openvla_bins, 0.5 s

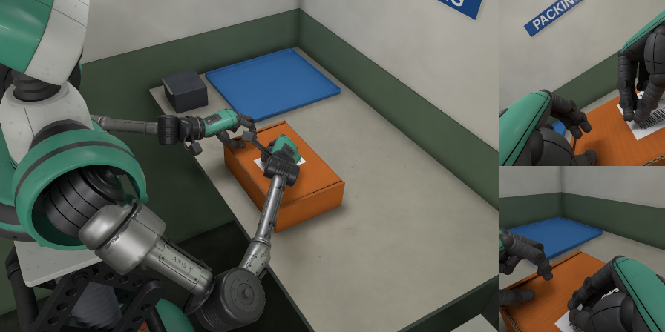R 44 -26 1289, -39 23 89, 58 -69 43, 0, tips 16 39 124, 24 49 125, 5 42 120, -10 42 60, -22 40 55. L -8 -70 1330, 58 45 68, -68 73 10, 21, tips 15 -31 124, 24 -67 125, 6 -67 125, -10 -40 66, -22 -39 60. Base. Camera 957, -1 -73 -68

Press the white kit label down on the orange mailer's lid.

170 121 134 128 128 128 0 128 128 128 128 128 128 128 128 128 128 128 128 128 128 128 128 128 128 128 128 128 98 128 132 128 128 128 128 128 128 128 128 128 128 128 128 128 128 128 128
